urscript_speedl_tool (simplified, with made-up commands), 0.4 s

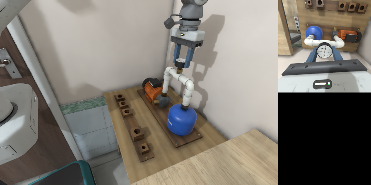R 174 192 492, 1 100 0, -52 0 85, 49. Base. Camera 514, 1 57 82, 100 -1 0

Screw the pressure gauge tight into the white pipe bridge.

speedl(in_tool([0.000, 0.000, 0.000, 0.00, 0.00, -1.41]), a=5)
rq_move(108)
set_base([0.000, 0.000, 0.000])
